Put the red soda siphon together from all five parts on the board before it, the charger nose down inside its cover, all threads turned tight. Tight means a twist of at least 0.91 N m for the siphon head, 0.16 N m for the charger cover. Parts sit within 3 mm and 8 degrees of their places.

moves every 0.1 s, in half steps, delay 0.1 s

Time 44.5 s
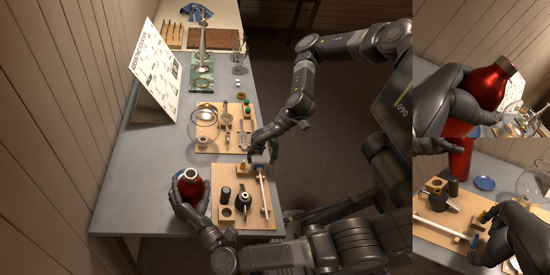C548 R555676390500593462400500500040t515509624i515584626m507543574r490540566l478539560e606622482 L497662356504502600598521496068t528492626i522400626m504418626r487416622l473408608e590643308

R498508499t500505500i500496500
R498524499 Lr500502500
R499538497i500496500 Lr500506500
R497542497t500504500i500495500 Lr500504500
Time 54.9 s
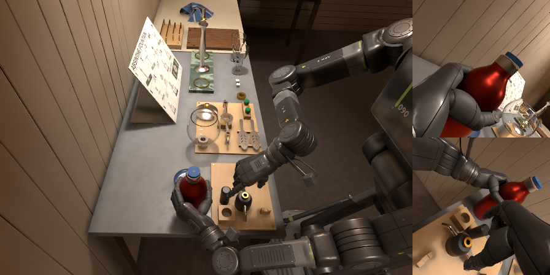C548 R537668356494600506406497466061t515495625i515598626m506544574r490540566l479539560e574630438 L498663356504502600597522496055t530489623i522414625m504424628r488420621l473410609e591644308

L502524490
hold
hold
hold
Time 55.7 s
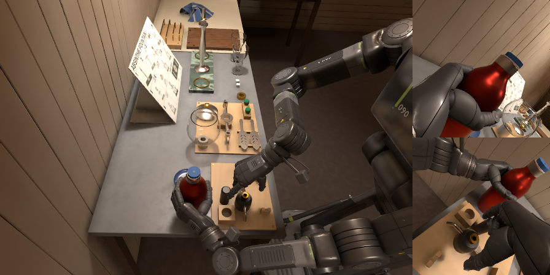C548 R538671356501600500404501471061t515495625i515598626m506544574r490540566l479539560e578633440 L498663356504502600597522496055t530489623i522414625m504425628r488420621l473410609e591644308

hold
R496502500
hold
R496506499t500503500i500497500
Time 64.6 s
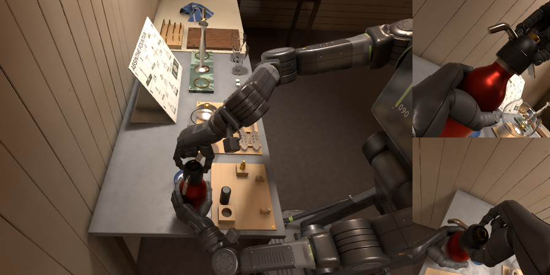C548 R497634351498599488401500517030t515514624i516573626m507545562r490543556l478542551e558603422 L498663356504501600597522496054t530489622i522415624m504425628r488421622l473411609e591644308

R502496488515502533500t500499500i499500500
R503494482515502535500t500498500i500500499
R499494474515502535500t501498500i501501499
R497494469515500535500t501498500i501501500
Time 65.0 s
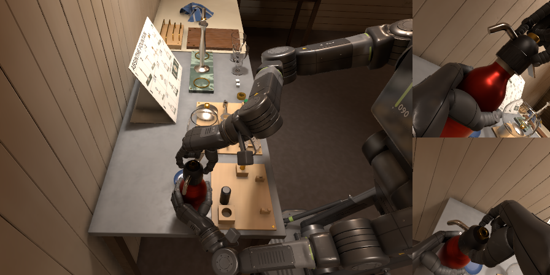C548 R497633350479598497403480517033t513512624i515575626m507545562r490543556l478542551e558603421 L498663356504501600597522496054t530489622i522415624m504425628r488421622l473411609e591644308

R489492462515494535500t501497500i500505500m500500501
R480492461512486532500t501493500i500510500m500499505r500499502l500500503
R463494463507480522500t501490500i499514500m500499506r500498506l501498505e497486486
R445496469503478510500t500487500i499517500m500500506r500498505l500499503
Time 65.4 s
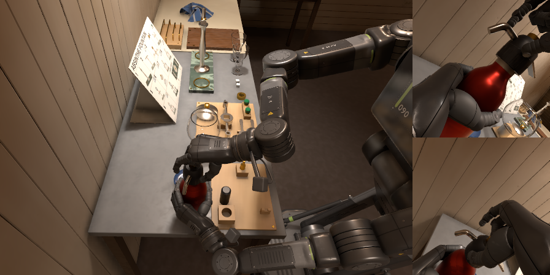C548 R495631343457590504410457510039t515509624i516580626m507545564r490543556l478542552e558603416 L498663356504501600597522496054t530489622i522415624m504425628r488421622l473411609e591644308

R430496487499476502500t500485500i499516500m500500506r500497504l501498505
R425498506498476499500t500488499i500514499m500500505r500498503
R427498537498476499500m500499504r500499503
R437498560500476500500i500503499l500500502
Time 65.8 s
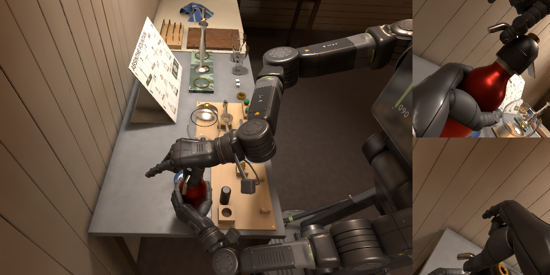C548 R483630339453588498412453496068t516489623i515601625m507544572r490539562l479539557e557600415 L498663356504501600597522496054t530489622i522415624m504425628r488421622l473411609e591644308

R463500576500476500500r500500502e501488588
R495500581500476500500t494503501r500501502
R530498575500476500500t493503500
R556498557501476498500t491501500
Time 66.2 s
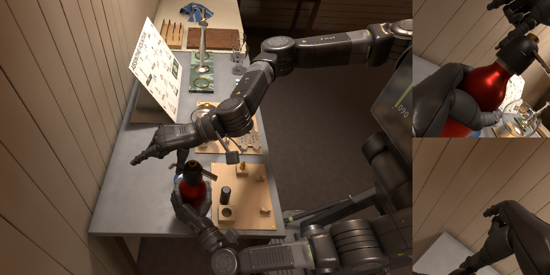C548 R476630351454588491414453482069t521490624i515604624m507543574r490539565l478539559e558599430 L498663356504501600597522496054t530489622i522415624m504425628r488421622l473411609e591644308

R576500526501474498500t491498499
R586502493499474497500t494495498
R579504459499474497500t497492497e506502517
R561502433501478498500t500490497e495498485
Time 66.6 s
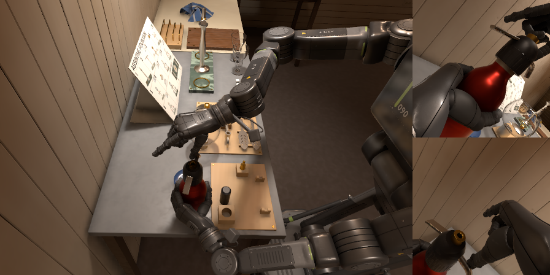C548 R490629357456588483418453468062t511497625i515604624m507543574r490540566l478539559e562600446 L498663356504501600597522496054t530489622i522415624m504425628r488421622l473411609e591644308

R531502416501486498500t503490498e484498451
R504502410t506491498
R468502420t509493499
R443502436t511497500
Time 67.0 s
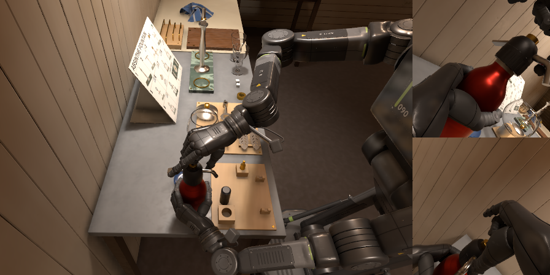C548 R497630343458588479422453459072t506487622i515604624m507543574r490540566l478539559e560600438 L498663356504501600597522496054t530489622i522415624m504425628r488421622l473411609e590644308

R421502464t511501501
R413502493t510505503e493488461
R417502529t507509504e496484492 L504526500
R432502556t503512505e499486519
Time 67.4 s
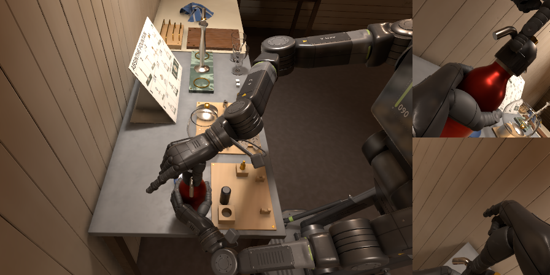C548 R485630335460589479421454459080t517479619i515604624m507543574r490540566l478539559e557598427 L498663355504501600597522496054t530489622i522415624m504425628r488421622l473411609e590643308

R459502576t499513505e507494551
R486502589t495512504e511500573
R519502586t493509503e520506589
R548502573t490504501e525508588
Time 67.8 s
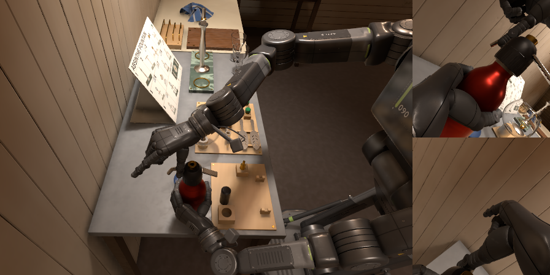C548 R477630346459589479421454460067t526492624i515604624m507543574r490540566l478539559e558596434 L498663356504501600597522496054t531489622i522415624m504425628r488421622l473411609e590643308

R569502543t488498499e525512571
R582504515t488493498e521514548
R577504477t492488496
R564504449t497486496
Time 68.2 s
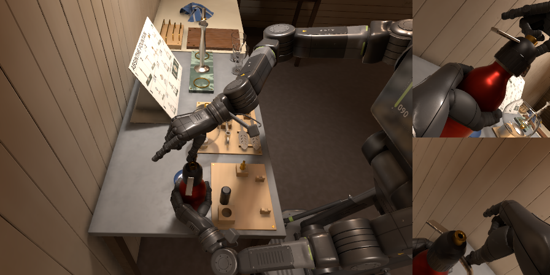C548 R489630356458588479421453460057t513502626i515604624m507543574r490540566l478539559e562598447 L498663356504501600597522496054t531489622i522415624m504425628r488422622l473411609e590643308

R539502423t501486496
R511502412t505487497
R478502415t508489498e479498420
R449504430t510494499e481490420
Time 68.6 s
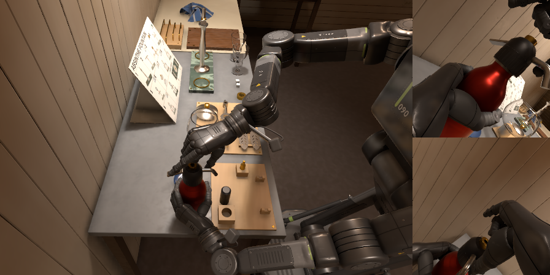C548 R497630344458588479421453459070t506489622i515604624m507543574r490540566l478539559e560601439 L498663356504501600597522496054t531489622i522415624m504425628r488422622l473411609e590643308

R427502456t511499501e486486435
R415502483t510505503e491488454
R415502517t508508504e496490482
R427502548t504511504e498490510
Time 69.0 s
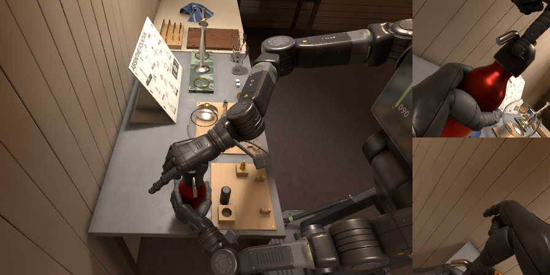C548 R486631334459589479421454459081t516478619i515604624m507543574r490540566l478539559e557599427 L497663355504501600597522496054t530489622i522415624m504425628r488421622l473411609e590643308

R451502574t501513505e505492544
R476502587t495513504e512498571 L507526498
R510502587t493509503e519506586
R542502577t491504501e524508590
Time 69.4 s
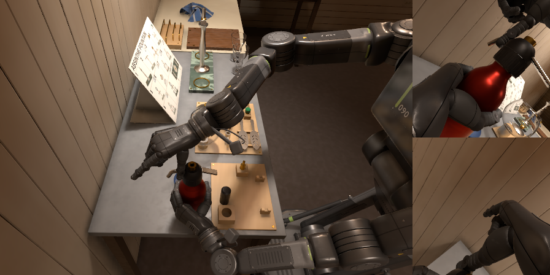C548 R477631345459589479421454460068t526491624i515604624m507543574r490540566l478539559e558597432 L497663356504501600597522496054t531489622i522415624m504425628r488421622l473411609e590643308

R568504553t488499499e525510577
R579502523t488494498
R583504484t491490497
R573504459t495487496
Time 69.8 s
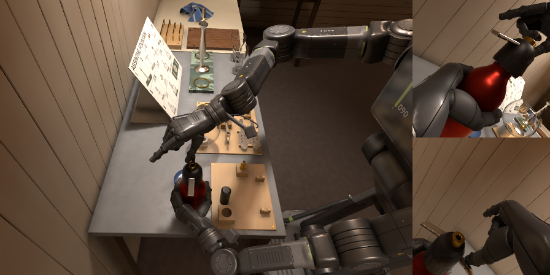C548 R488631356458588479421453460057t514501626i515604624m507543574r490540566l478539559e562599447 L497663356504501600597522496054t531489622i522415624m504425628r488422622l473411609e590643308

R547502460t500487496
Rt504488497
Rt507491498
Rt508495499
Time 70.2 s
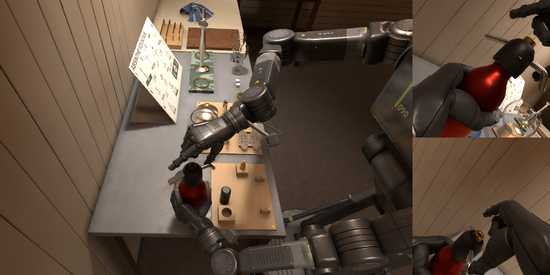C548 R497631350458589479421453459069t508490622i515604624m507543574r490540566l478539559e562602446 L497663356504501600597522496054t531489622i522415624m504425628r488422622l473411609e590643308

Rt509498500
Rt509500500
Rt508501501
Rt507503501
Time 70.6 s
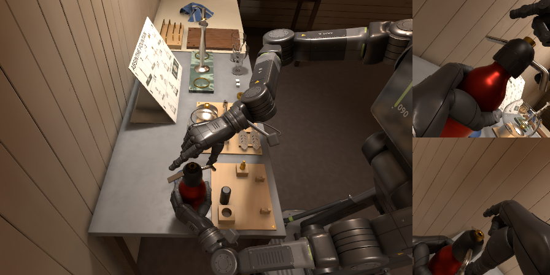C548 R497631350459589479421454459070t513489622i515604624m507543574r490540566l478539559e562602446 L497663356504501600597522496054t531489622i522415624m504425628r488422622l473411609e590643308

Rt506504502
Rt506504501
Rt505503501
hold
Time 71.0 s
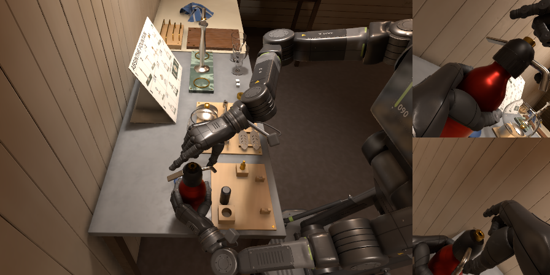C548 R498631350459589479421454459068t516491623i515604624m507543574r490540566l478539559e562602446 L497663356504501600597522496054t531489622i522415624m504425628r488421622l473411609e590643308

R498488495500498500500t500511502i500491501
R498470495501496498500t499516501i500486501
R498462495507484492500t499516501i500486501
R495474496519466484500t500509500
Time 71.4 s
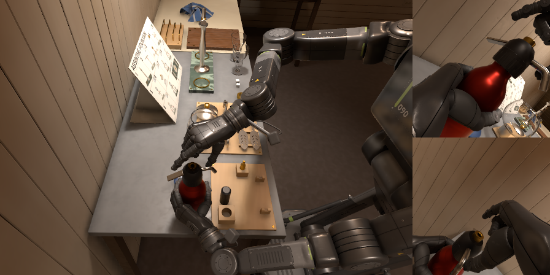C548 R498630350459589479422454458057t515497624i515595625m507543574r490540566l478539559e562600446 L497663356504501600597522496054t531489622i522415624m504425628r488421622l473411609e590643308

R492492499527452478500t500508500i500490500r500500499l501500499e486424497
R490498498529446474500t500501500i500501500r500501500l501500500e487442482
R493502495527444474500t500502500i500498500r500500501
R494510493527444474500r500500501
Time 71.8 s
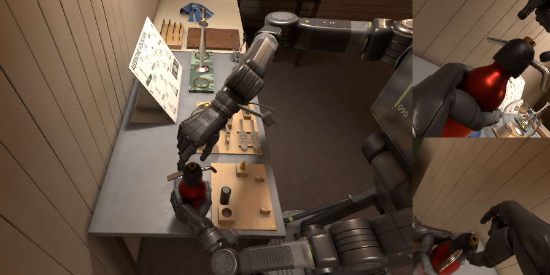C548 R497627350477596485433473431039t515510624i515584626m507543574r490540565l479539559e559587445 L497663356504501600597522496054t531489622i522415624m504425628r488421622l473411609e590643308

R496526494529444474500
R498536493523452479500
R500544494514470486500
R499536497504488495500
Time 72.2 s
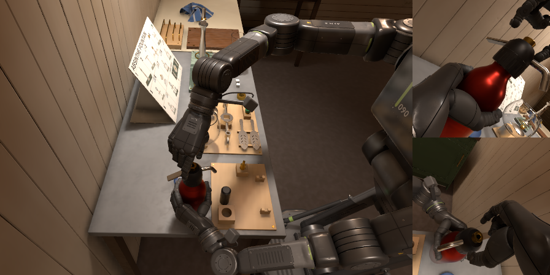C548 R497631350497600498460497409039t515510624i515585626m507543574r490540566l479539559e556586432 L497663356504501600597522496054t531489622i522415624m504425628r488421622l473411609e590643308

R499520502
hold
hold
hold
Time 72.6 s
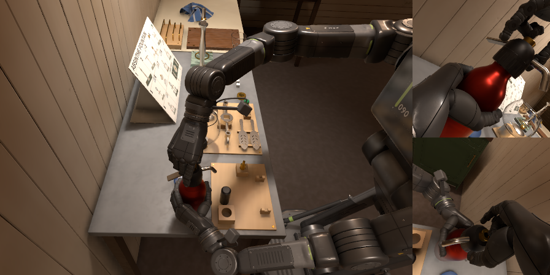C548 R498636350500600500465499406039t515510624i515585626m507543574r490540566l479539559e556588430 L497663356504501600597522496054t531489622i522415624m504425628r488421622l473411609e590643308

hold
hold
hold
R498498499
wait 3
R497502501501500498500t500505500i500496500
R495502502501502496500
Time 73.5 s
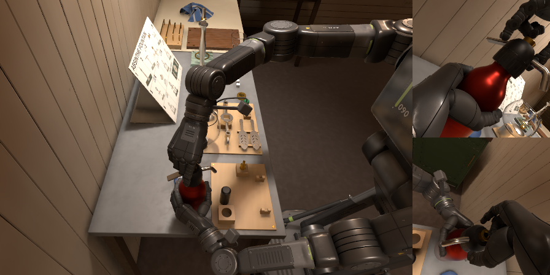C548 R498635349499600500465499407039t515510624i515585626m507543574r490540566l479539559e556588430 L497663356504501600597522496054t531489622i522415624m504425628r488421622l473411609e590643308

Ri500496500
R497502501502504501500t500504500i500495500
R498502499502508501500i500495500
R498500499500516500500t500498500i500495500
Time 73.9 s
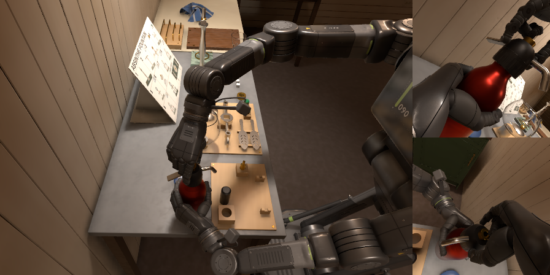C548 R497636350501600500463501407032t515514624i515580626m507543574r490540566l479539559e556588429 L497663356504501600597522496054t531489622i522415624m504425628r488422622l473411609e590643308

R498500499500540500500t500501500i500498500
R497502501500566500500t502518497i502483496m500500499r500500498l500500499
R499502502500582500500t504536491i504468490m500500497r500500497l500500497e498484510
R497502503500590500500t505545484i505457482e498506493
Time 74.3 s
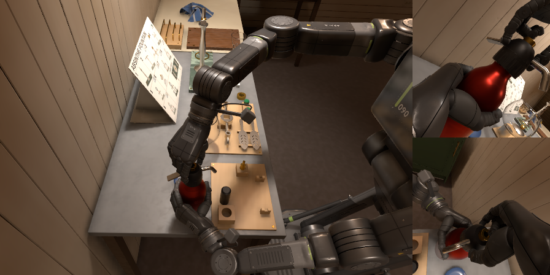C548 R497636350501600501441501419030t514515624i516576626m507543574r490540566l479539559e556585432 L497663356504501600597522496054t531489622i522415624m504425628r488421622l473411609e590643308

R497500501500596500500t507543485m500500497r500500497
R497500501500602500500t508544484i504456482m500500497r500500497l501501498
R495500502502600501500t510543484m500500497l501501498
R497500503502590501500m500500497r500500497l501501498
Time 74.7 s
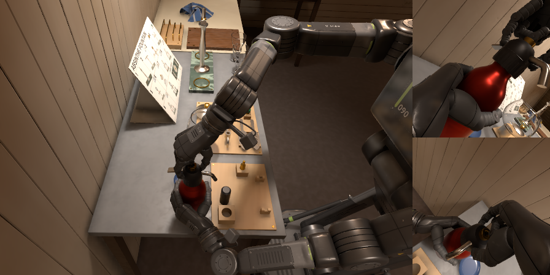C548 R497636350501600500405501470027t511518624i518576625m507543570r490540562l479540556e555585428 L497663356504501600597522496054t531489622i522415624m504425628r488421622l473411609e590643308

R497500503502578501500t510543484m500500497l500500498
R497500503500566500500m500500497r500501497l500500498
R499500504500558500500
R498500506500552500500t513544483m500501498r500501498l500501498e502496448
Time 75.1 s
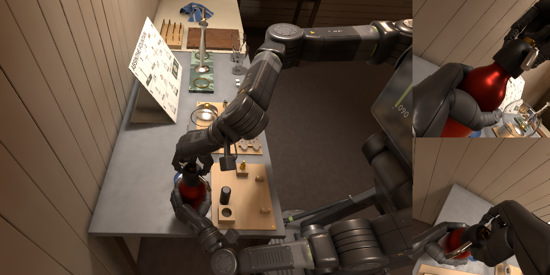C548 R497636350500600500403500524027t510518624i517576625m507543566r490540559l479540553e555586416 L497663356504501600597522496054t531489622i522415624m504425628r488421622l473411609e590643308

R498500506502550501500
R500500506503546499500
R500500506501542498500t518544483m500501498r499501499l500501499e507494453
R500500506501532498500
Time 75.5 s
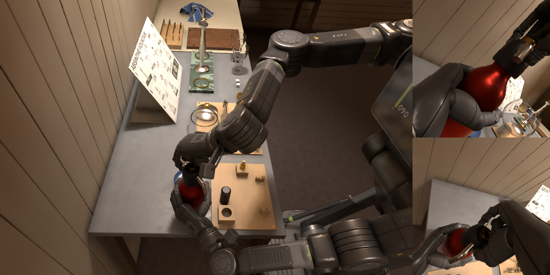C548 R497636350500600501415500553026t507519623i519575625m507544564r490541557l478541552e556585406 L497663356505501600597522495054t530489622i522415624m504425628r488421622l473411609e590643308

R502500507500522500500t522543483i503456481r500501499
R502500507501518498500
R502500507501518498500t525544482r500501499
R502500507501518498500
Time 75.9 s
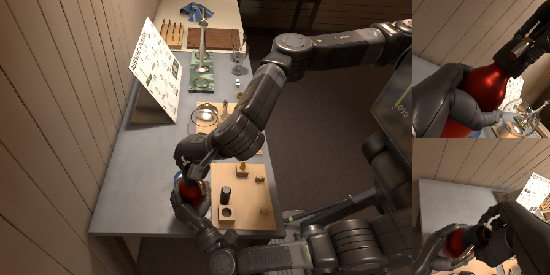C548 R497636350500600500424500565026t505519623i519575625m507545562r490542556l478542551e557585401 L497663356506501600597522494054t531489622i522415624m504425628r488422622l473411609e589642308

R502500507501520498500
R502500507501520498500
R502500505501520498500
R502500505500520500500
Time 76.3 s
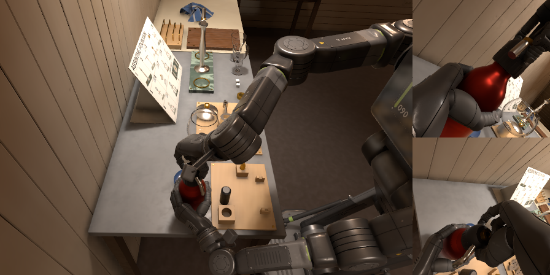C548 R497636350500600501430499571026t503519623i520575625m507545562r490543556l478542551e557585398 L498663356507501600597522493054t530489622i522415624m504425628r488422622l473411609e589642308

R504500506498522499500
R504500508499522497500
R504500506501522498500
R502500505501522498500
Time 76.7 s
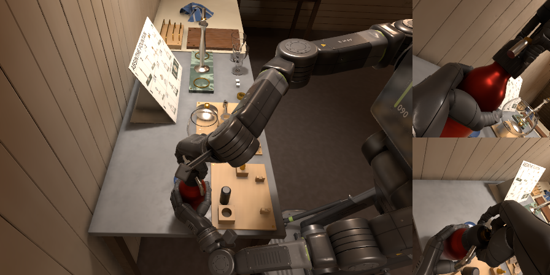C548 R497636350500600500437500577025t501520622i520574625m507545562r490543556l478542551e558585395 L498663356507501600597523493054t530489622i522415624m504425628r488422622l473411609e588642307

R502500505501522498500
R504500506499522497500
R504500506499522497500
R501498503500496500500
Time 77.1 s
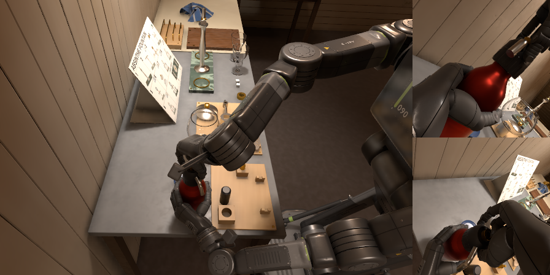C548 R496636350500600501444499583024t499520622i521573625m507545562r490543556l478542551e560585391 L498663356508501600597523492054t530489622i522415624m504425628r488422622l473410609e588642307

hold
hold
hold
hold
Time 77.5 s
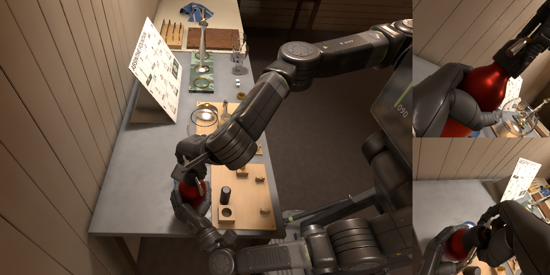C548 R496636350499600501440499580025t500520622i520573625m507545562r490543556l478542551e559585393 L498663356507501600597522493054t530489622i522415624m504425628r488422622l473411609e589642307

R500498500500500500500
hold
R501498503
hold
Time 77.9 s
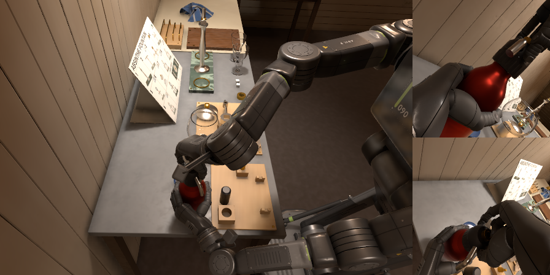C548 R496636349499600501438498579025t500520622i520573625m507545562r490543556l478542551e559585393 L498663356507501600597522493054t530489622i522415624m504425628r488422622l473411609e589642307

R500498500500500500500
hold
hold
Ri503459482
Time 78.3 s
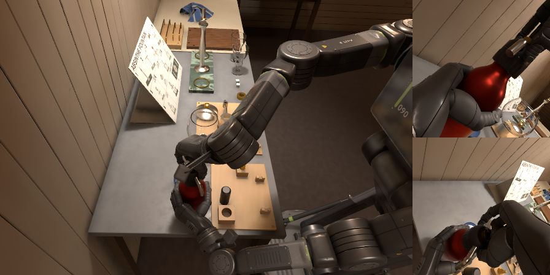C548 R496636349499600501436499577025t500519622i519574625m507545562r490543556l478542551e559585394 L498663356507501600597522493054t530489622i522415624m504425628r488422622l473411609e589642307

Rt521540487i502461484
R501498503501502498500t512517498i499484496
R502498505501490498500t501500500i500501500
R502498505501470498500t501499500
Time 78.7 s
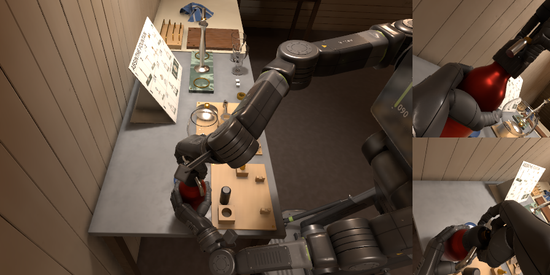C548 R496636349499600500435499576026t499518622i519574625m507545562r490543556l478542551e559585395 L498663356507501600597522493054t531489622i522415624m504425628r488422622l473411609e589642307

R502498505501452498500t501499500i500502500
R501500503500446500500t500499500i500502500
R501498503500448500500t499498499i500504500
R500484500500464500500t499498499
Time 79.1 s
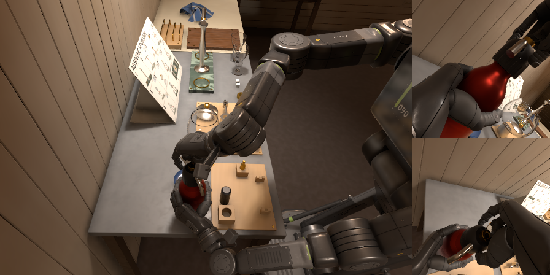C548 R497636350499600501415499553031t501515623i519577625m507545562r490543556l478542551e556586405 L498663356506501600597522494054t530489622i522415624m504425628r488422622l473411609e589642308

R500462500i500501500e497472520
R501446498t506497501i499499500m500499504r500500503l501498502
R503442503497500501500t510500502i497498500m500498507r500499503l500499503
R512460524491506507500t511502502m500499508r500498507l501498506
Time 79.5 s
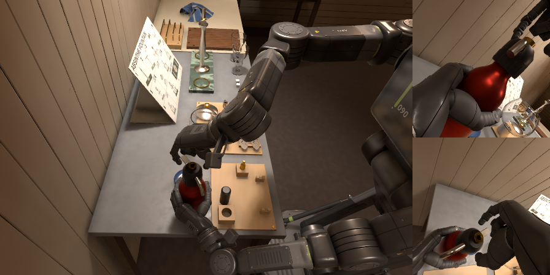C548 R497628350499600500410499543034t503512622i519578625m507544564r490542557l478541552e555582410 L498663356506501600597522494054t530489622i522415624m504425628r488422622l473411609e589643308

R528484551482512515500t508503501i497499500m500499507r500500504l500499504
R549516576472518524500t505503501m500500505r500499503
R565538588466522528500i499500500r500500502l500500502
R579560593464522529500t502501500
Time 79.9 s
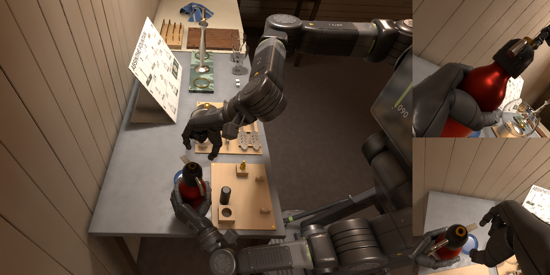C548 R503627360486598487414495551030t513515624i515577625m507543573r490541562l478540557e555582425 L498663356505501600597522494054t531489622i522415624m504425628r488422622l473411609e589643308

R584574591464522527500m500500501r500500502e544570627
R584586584466522528500t501500500r500500502l500500501e553570611
R584594578466522528500e561574595
R585600570466522528500
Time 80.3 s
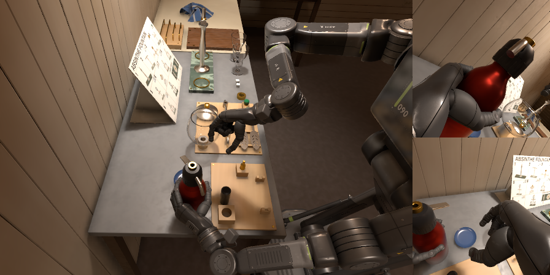C548 R518641377463587468425492565030t515516624i515577625m507543574r490541565l478540558e563596451 L498663356505501600597522494054t531489622i522415624m504425628r488422622l473411609e589642308

R584602561464524527500r500499501l501499501
R580604549464524529500e585606547
R574604536463524531500e601620531
R561590520468520529500e597610515
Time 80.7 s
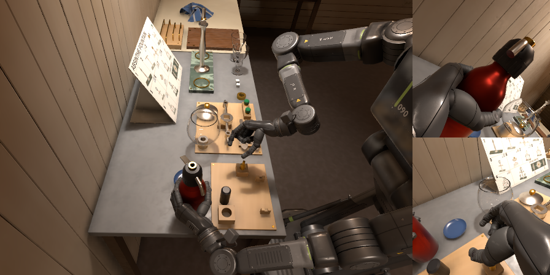C548 R534661389442569456437496578030t515516624i515577625m507543574r490540566l479539559e578614465 L498663356505501600597522495054t530489622i522415624m504425628r488422622l473411609e589642308

R542568507477516521500e577584499
R522538498487510512500e545550493
R508516495
hold
